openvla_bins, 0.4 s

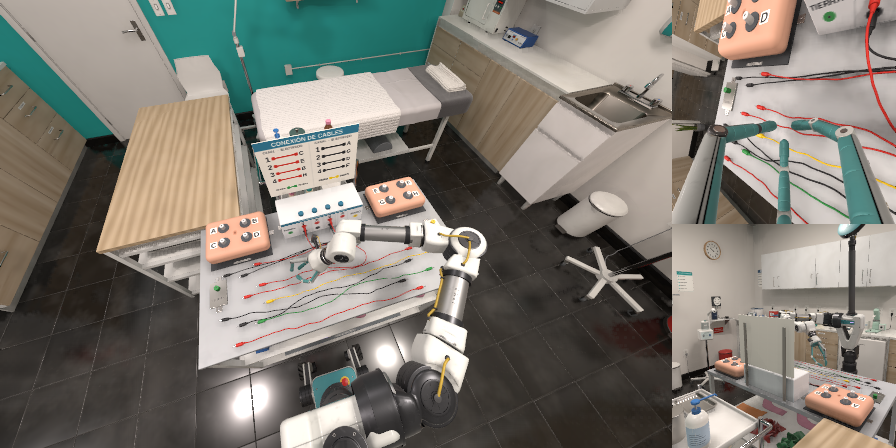R -158 191 904, -62 39 68, 78 39 49, 26, tips 0 -19 199, 17 10 200, -17 10 199. Base. Camera 969, 0 -55 -84

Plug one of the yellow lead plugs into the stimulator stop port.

102 166 130 126 79 100 38 128 128 128 128 128 128 128 128 128 128 128 128
